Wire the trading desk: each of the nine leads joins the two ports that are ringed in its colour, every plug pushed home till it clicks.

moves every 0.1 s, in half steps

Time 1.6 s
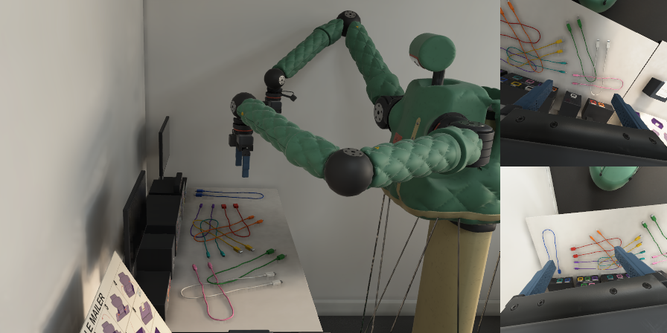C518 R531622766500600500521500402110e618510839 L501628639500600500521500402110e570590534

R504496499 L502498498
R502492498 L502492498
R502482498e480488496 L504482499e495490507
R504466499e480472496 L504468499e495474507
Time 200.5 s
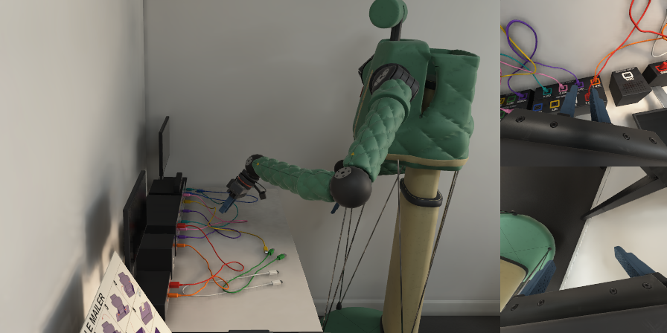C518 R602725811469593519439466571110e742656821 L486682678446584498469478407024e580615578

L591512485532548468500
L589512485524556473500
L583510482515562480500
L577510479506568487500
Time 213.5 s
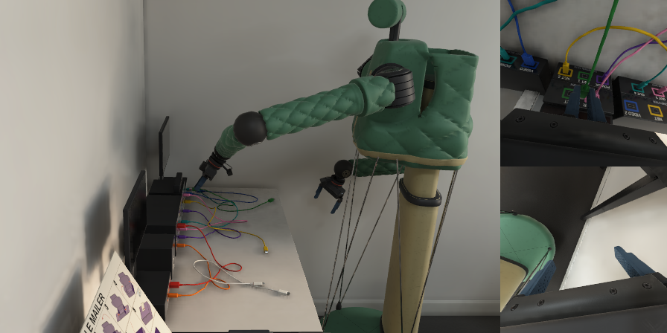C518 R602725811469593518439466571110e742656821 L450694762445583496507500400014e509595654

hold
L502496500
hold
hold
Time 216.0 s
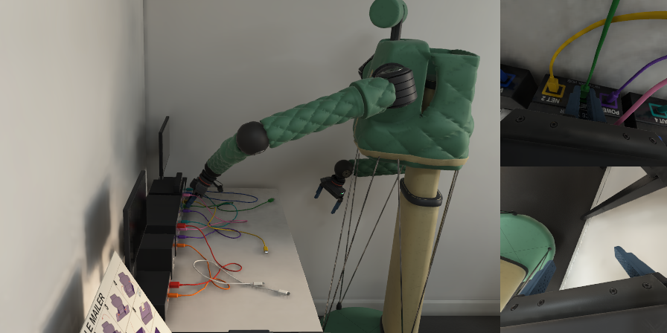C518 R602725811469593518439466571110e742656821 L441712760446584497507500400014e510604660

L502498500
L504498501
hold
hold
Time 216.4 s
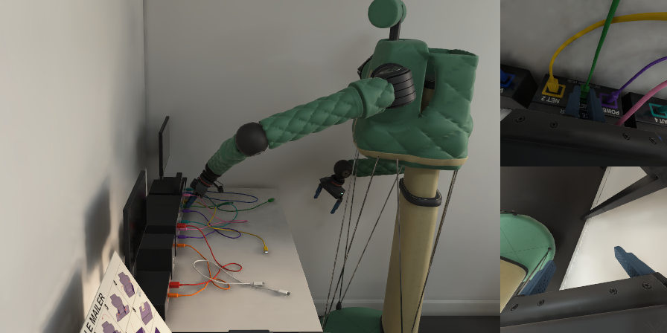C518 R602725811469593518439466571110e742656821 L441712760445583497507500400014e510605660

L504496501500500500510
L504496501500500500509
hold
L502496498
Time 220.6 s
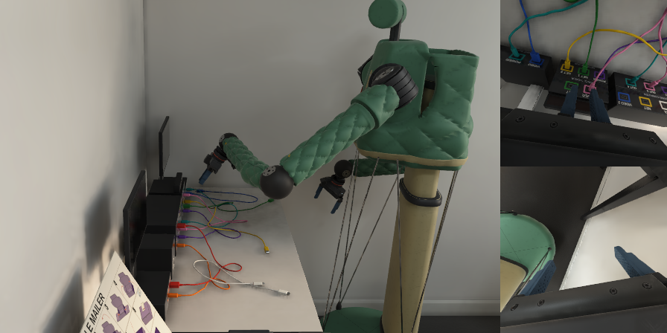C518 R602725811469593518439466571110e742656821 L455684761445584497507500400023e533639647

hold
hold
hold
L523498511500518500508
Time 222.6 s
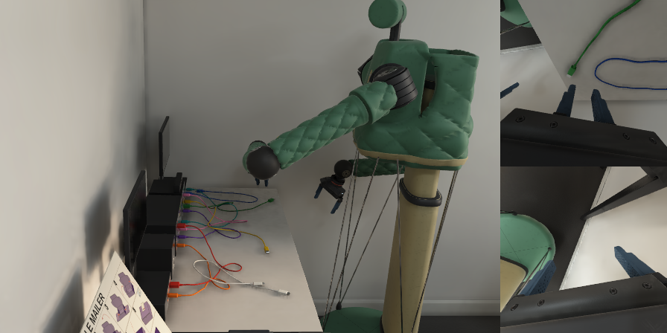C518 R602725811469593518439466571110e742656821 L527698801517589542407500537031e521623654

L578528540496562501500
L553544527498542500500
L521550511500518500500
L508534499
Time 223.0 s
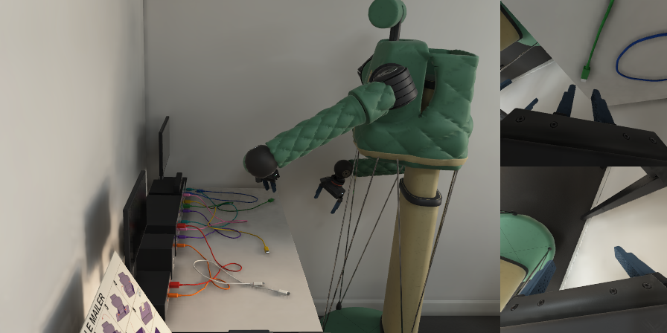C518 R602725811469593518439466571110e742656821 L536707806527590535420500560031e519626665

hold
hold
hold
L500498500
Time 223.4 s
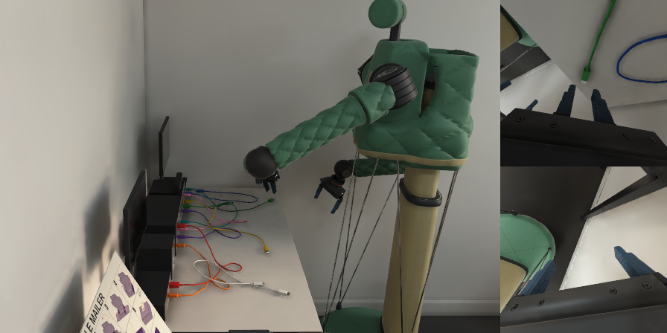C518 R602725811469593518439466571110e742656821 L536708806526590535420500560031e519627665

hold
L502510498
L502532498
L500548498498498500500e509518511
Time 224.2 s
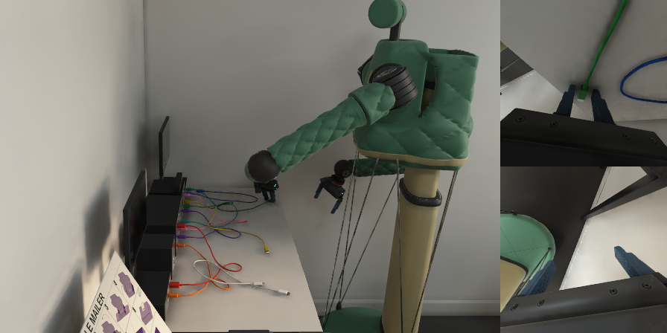C518 R602725811469593518439466571110e742656821 L536719806526590535419501559031e522631667

hold
L502496498500500500469
hold
hold
hold
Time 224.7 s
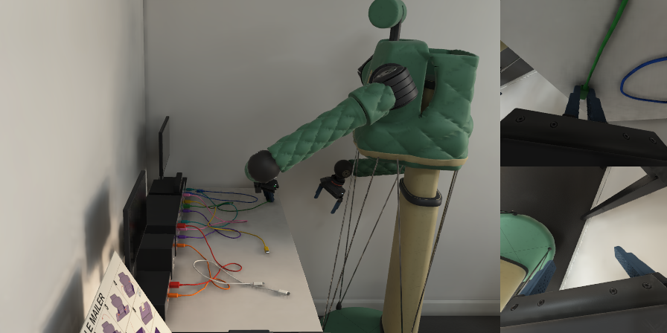C518 R602725811469593518439466571110e742656821 L536719806526590535419501559014e522631667

L502492500
L502468498
L498440498500496500500
L483418492500486500500
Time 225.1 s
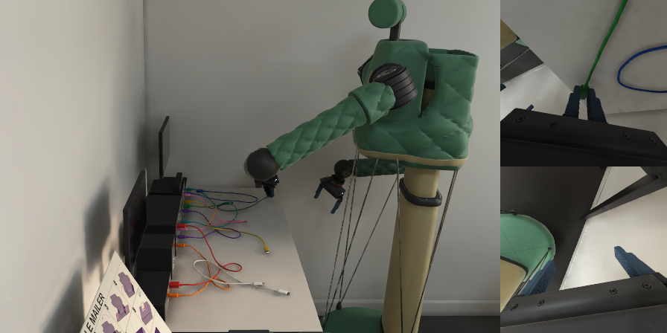C518 R602725811469593518439466571110e742656821 L535711806525590535418501557014e520629666

L466406484500474500500
L445408473500458500500
L426414464500444500500e500468437
L414418459502436500500e504470438
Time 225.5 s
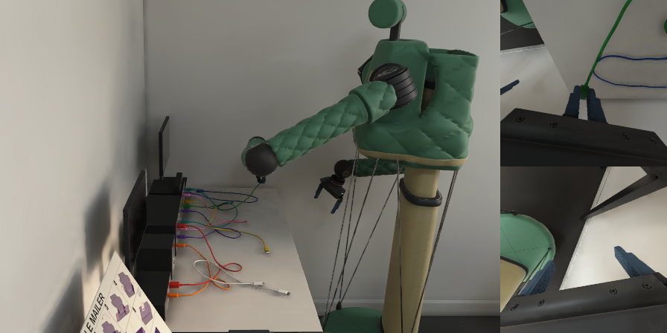C518 R602725811469593518439466571110e742656821 L521691800511590542403501525014e519621655

L414424461502434500500
L412432461500432502500
L412442461500432502500
L412450463500432500500
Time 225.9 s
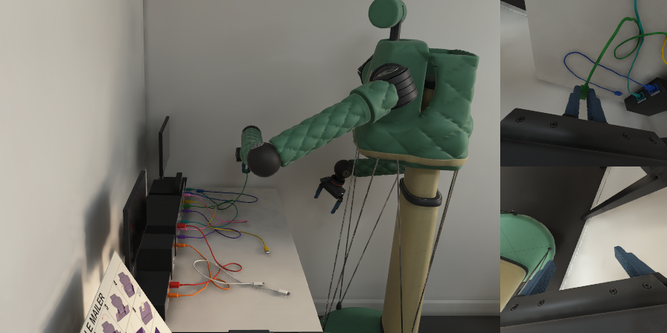C518 R602725811469593518439466571110e742656821 L502678791489590542403500475014e521618644

L410458460500430500500
L412468461500432500500e503500492
L412476461500432502500e500502500
L412484461498432502500e501508508
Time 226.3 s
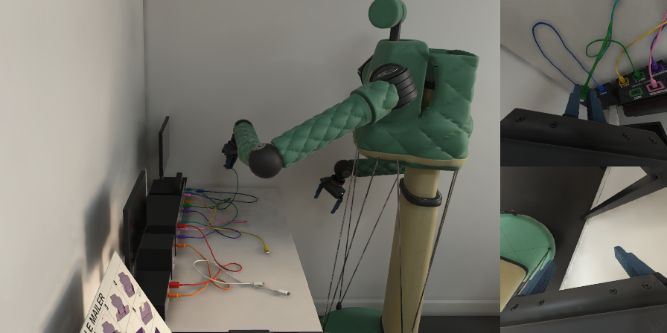C518 R602725811469593518439466571110e742656821 L482672782470590532428500431014e522618642

L414496461498432500500e500514516
L414504461500432500500e499516524
L414512463500432502500e498520530
L414520463498434502500e497520538
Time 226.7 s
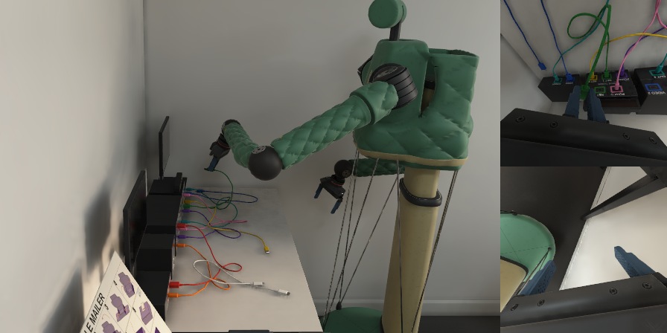C518 R602725811469593518439466571110e742656821 L463674774458590513472500404014e522621646

L418524463498436502500e497522542
L437522472500448502500e497518538
L452516478500462500500
L477506489500480500500
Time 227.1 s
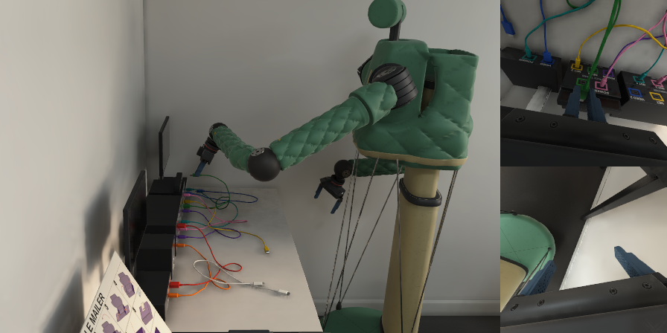C518 R602725811469593518439466571110e742656821 L450678768457590498504500400014e522625653

L497500496
hold
hold
L498526500500500502500
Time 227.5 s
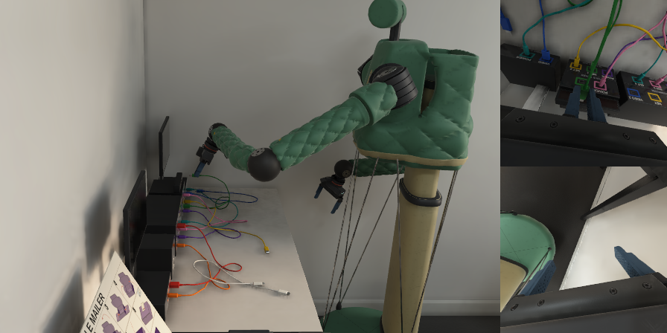C518 R602725811469593518439466571110e742656821 L449679768456590497507500400014e522625653

L494556501
L492572501499500504500e510526515
L488572500e508522515
L480554497
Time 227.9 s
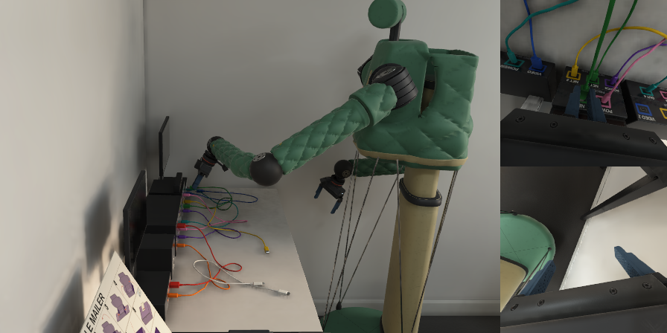C518 R602725811469593518439466571110e742656821 L447695768455589496507500400014e524630656

L474528497500500502500
L476508497
L482500498
L480498497
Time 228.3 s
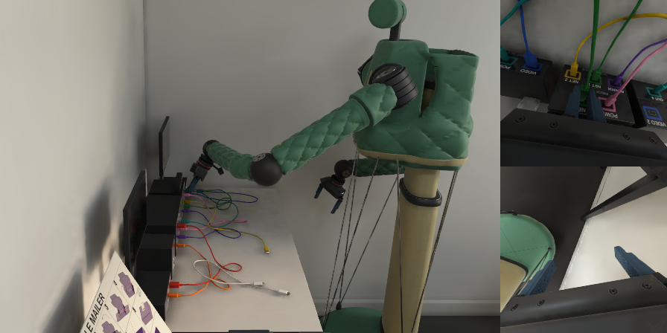C518 R602725811469593518439466571110e742656821 L442697768455589496507500400014e524631658

L474498497
L472498496
L470498496
hold
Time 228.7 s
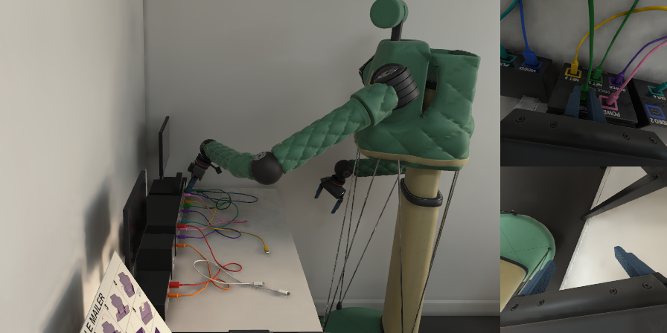C518 R602725811469593518439466571110e742657821 L440697767457590496507499400014e523631660

hold
L488500498
L496500498
L498498498
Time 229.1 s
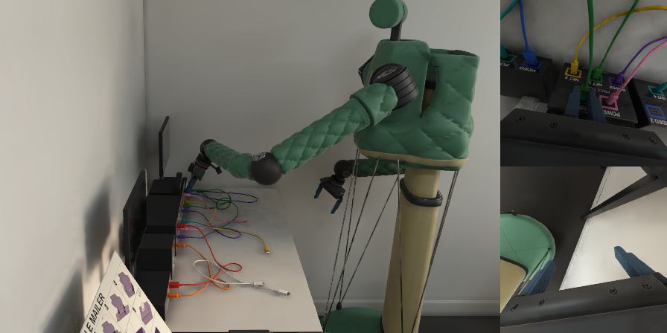C518 R602725811469593518439466571110e742657821 L440697767456590497507500400014e523631660

hold
hold
L492498499
L488498498
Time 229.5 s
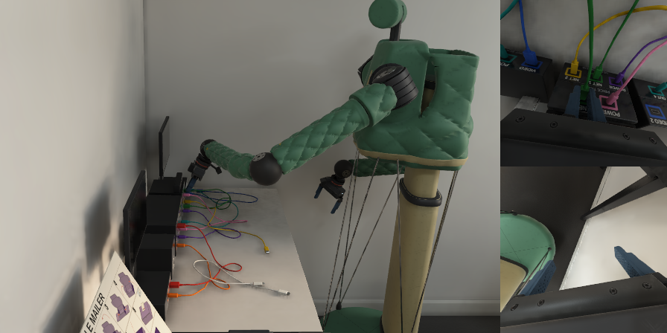C518 R602725811469593518439466571110e742657821 L440697767456590496507499400014e523631659

L480498497
L472498496e493492509
L470498496e493490507
L472500496
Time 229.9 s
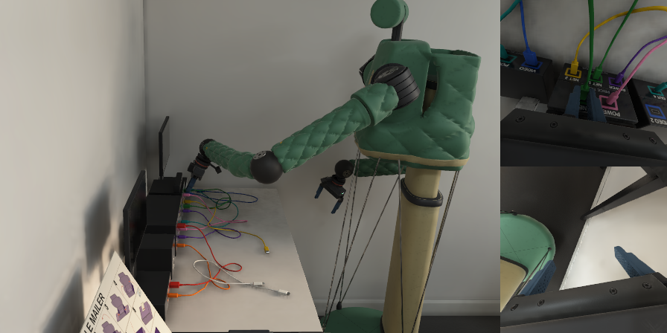C518 R602725811469593518439465571110e742657821 L440697767458590496507499400014e523630660

L484500498
L496500498
L498500498
hold
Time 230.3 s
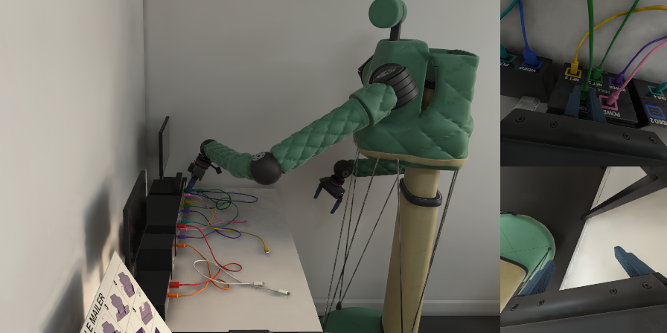C518 R601725811469593518439466571110e742657821 L440697767456590496507499400014e523631659

hold
L496498499499500504523
hold
hold
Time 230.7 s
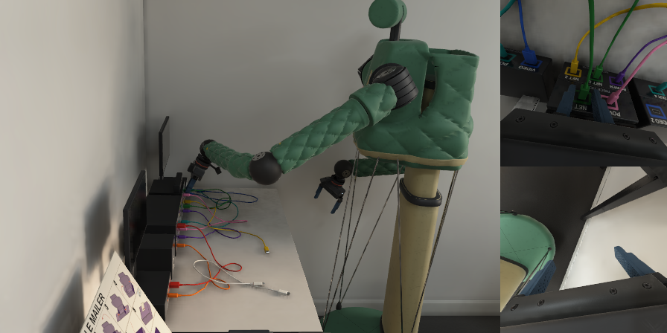C518 R602725811469593518439466571110e742656821 L440697767455589496507499400037e523631659

hold
L506492499
L518472500
L532448504
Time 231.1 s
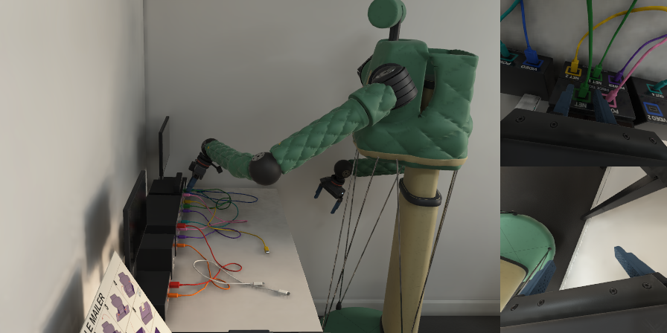C518 R602725811469593518439466571110e742656821 L442693768454589496507499400037e523630658

L540430515e491482491
L542434532e487482508
L528464568500502500500e484494550
L508502600500504500500e485508591
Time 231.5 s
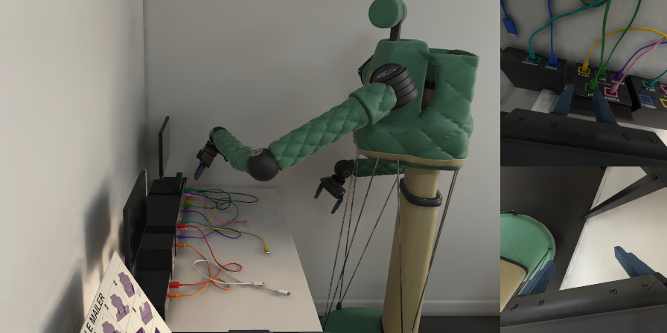C518 R602725811469593519439465571110e742656821 L449684778454589497506500400037e521627661

L501522619500504500500e486512611
L500524615500504500500e492512610
L502524615e496510614
L502524611502504500500e500506615
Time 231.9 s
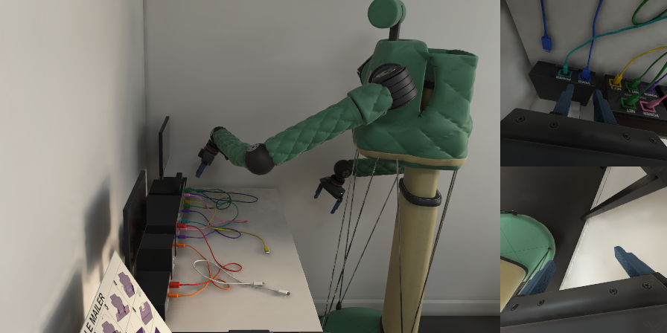C518 R602725811469593518439466571110e742656821 L448690804455589498503500400037e519630684

L504524613e505504620
L503526607502504502500e510502614
L501542591
L500558564500502500500
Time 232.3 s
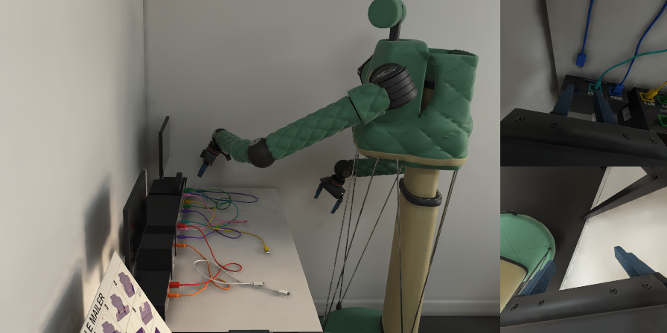C518 R602725811469593518439466571110e742656821 L448698825454589499501500400037e521631708

L502562531
L503554508
L501528496
hold
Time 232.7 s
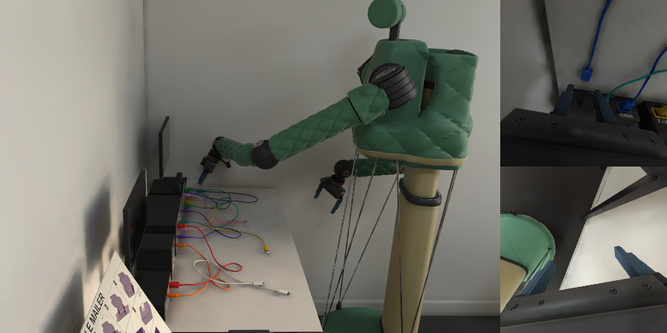C518 R602725811469593518439466571110e742656820 L448708828455589500501500400037e525635715

L502498496
hold
hold
L500496498
L499496496
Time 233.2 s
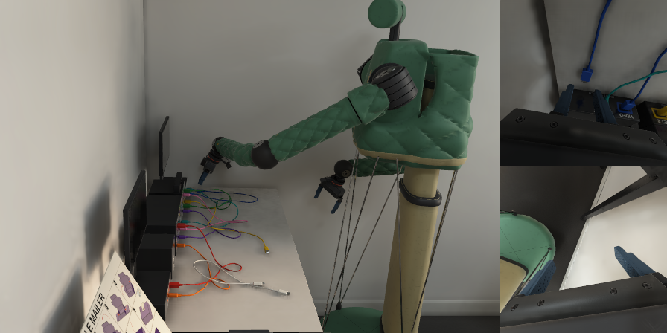C518 R602725811469593518439466572110e742656820 L448708828454589500501500400037e525635716

hold
L501496496
hold
hold
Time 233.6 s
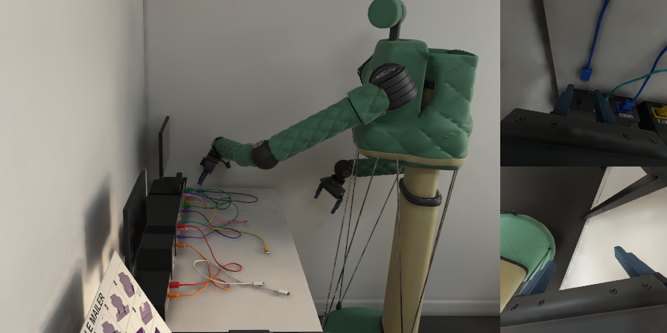C518 R602725811469593518439466571110e742656820 L448708828455589500501500400037e525635715

L504518499
L504540499500498498500e511508522
L506550499
L504540499500498498500
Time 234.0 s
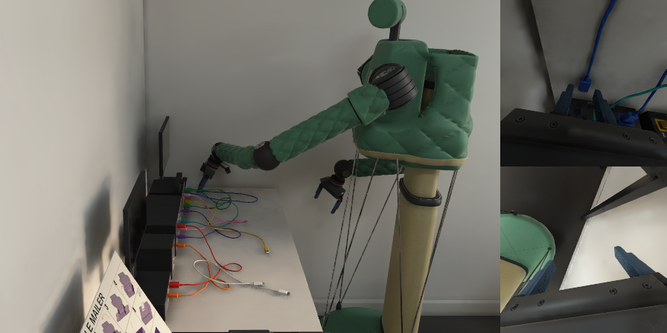C518 R602725811469593518439466572110e742656820 L448715828455589499502500400037e526636718

L506524499
L502504498
hold
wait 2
L502498498
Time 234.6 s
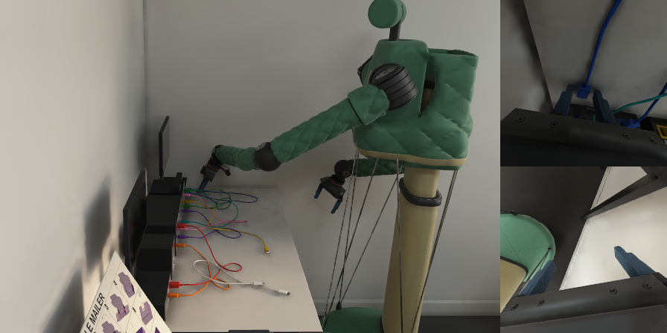C518 R602725811469593518439466571110e742656820 L448719828456590499502500400037e528638719

L504498499
hold
L502496498
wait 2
L502496498500500500463
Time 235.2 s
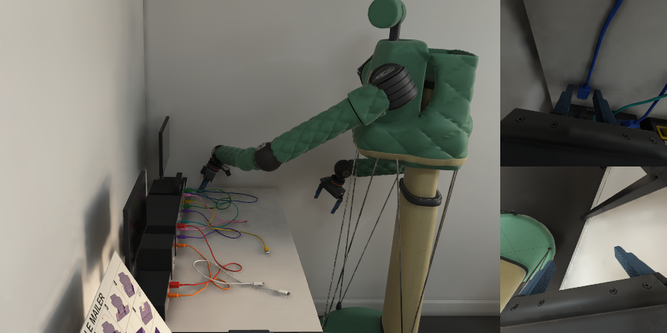C518 R602725811469593518439466571110e742656820 L449719828456590499502500400037e528638719

hold
hold
hold
hold
hold
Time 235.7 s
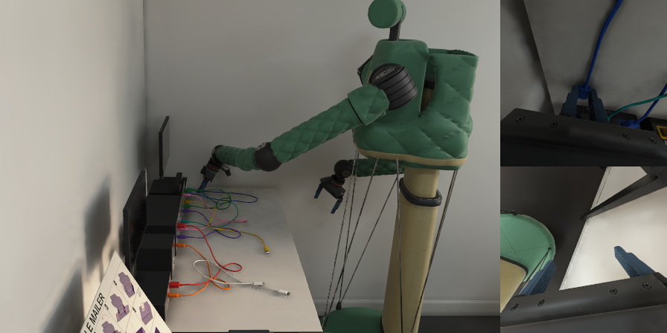C518 R602725811469593518439466571110e742656820 L449719828456590499502500400020e528638719

L502480498
L502454498
L502428496e480476483
L503410494e474470479
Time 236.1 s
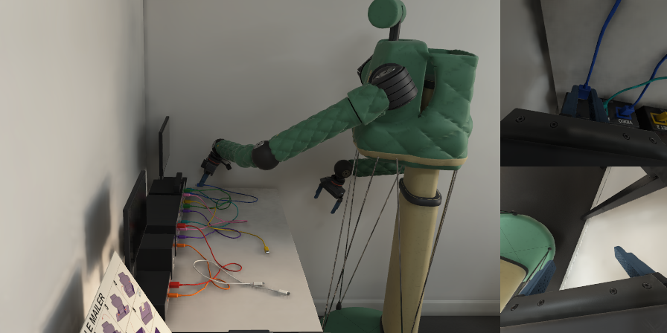C518 R602725811469593518439466571110e742656820 L449708828456590499502500400020e525635716

L501404476e473470462
L503410448e474476436
L502414424e476480416
L504420408500498500500e480482405
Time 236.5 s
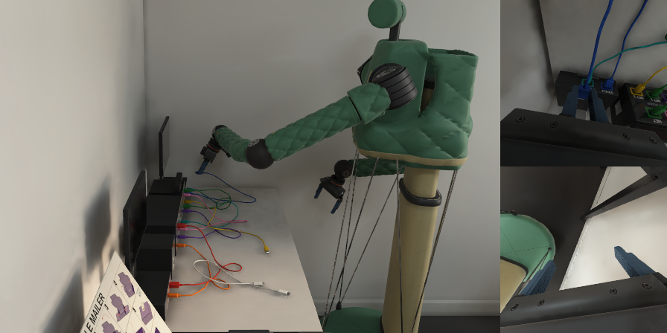C518 R602725811469593518439466571110e742656820 L449690816456590499502500400020e519630701

L503428400e484482401
L503434396e490482400
L504440392500498500500e495482399
L504448388e501482397
